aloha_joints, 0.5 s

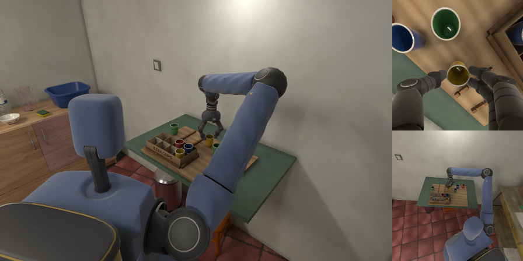R joints 131 22 -132 91 -66 37 44, 841 -169 98, 0 0 -100, -32 95 0, 46, tips 0 -35 176, 15 33 178, -15 33 178. Torso joints 523. Camera -330 -344 803, 85 19 -49, 23 -97 2
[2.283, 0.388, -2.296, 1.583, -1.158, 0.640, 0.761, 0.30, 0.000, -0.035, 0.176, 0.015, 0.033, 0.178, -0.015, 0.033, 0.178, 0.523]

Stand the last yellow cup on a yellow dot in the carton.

[2.334, 0.356, -2.265, 1.554, -1.217, 0.705, 0.746, 0.20, 0.000, -0.022, 0.173, 0.015, 0.025, 0.176, -0.015, 0.024, 0.176, 0.523]
